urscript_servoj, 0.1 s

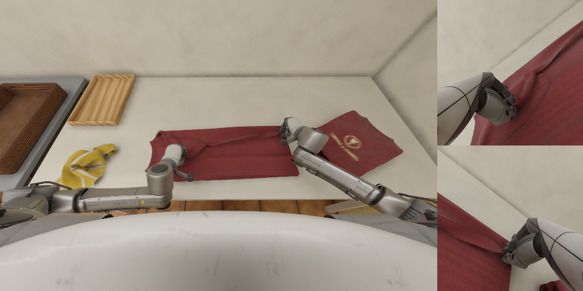R joints 7 52 -42 113 -4 -50 67, 565 -321 25, 23 0 -97, 97 0 23, 0, tips 17 40 136, 25 55 136, 7 56 136, -11 51 131. L joints 18 49 -80 129 -26 -81 93, 423 165 28, 23 0 -97, -97 0 -23, 0, tips 18 -47 132, 25 -62 135, 6 -61 134, -11 -58 131. Torso joints 794. Base. Head 0 60. Camera 120 0 675, 49 0 -87, 0 -100 0
servoj([0.1187, 0.9108, -0.7355, 1.9646, -0.0683, -0.8758, 1.1642]) # right
rq_move(255) # right
set_thumb([0.017, 0.040, 0.136]) # right
set_index([0.025, 0.055, 0.136]) # right
set_middle([0.007, 0.056, 0.136]) # right
set_ring([-0.011, 0.051, 0.131]) # right
servoj([0.3080, 0.8628, -1.3999, 2.2522, -0.4612, -1.4166, 1.6230]) # left
rq_move(255) # left
set_thumb([0.018, -0.047, 0.132]) # left
set_index([0.025, -0.062, 0.135]) # left
set_middle([0.006, -0.061, 0.134]) # left
set_ring([-0.011, -0.058, 0.131]) # left
set_torso([0.794])
set_base([0.000, 0.000, 0.0000])
set_head([0.0010, 1.0522])

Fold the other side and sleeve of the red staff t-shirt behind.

servoj([0.1248, 0.9157, -0.7393, 1.9673, -0.0524, -0.8828, 1.1605]) # right
set_thumb([0.019, 0.060, 0.129]) # right
set_index([0.023, 0.046, 0.133]) # right
set_middle([0.007, 0.053, 0.134]) # right
set_ring([-0.011, 0.055, 0.132]) # right
servoj([0.3106, 0.8621, -1.3983, 2.2542, -0.4475, -1.4187, 1.6189]) # left
set_thumb([0.018, -0.054, 0.129]) # left
set_index([0.024, -0.055, 0.132]) # left
set_middle([0.006, -0.060, 0.133]) # left
set_ring([-0.011, -0.061, 0.132]) # left
set_head([-0.0002, 1.0519])
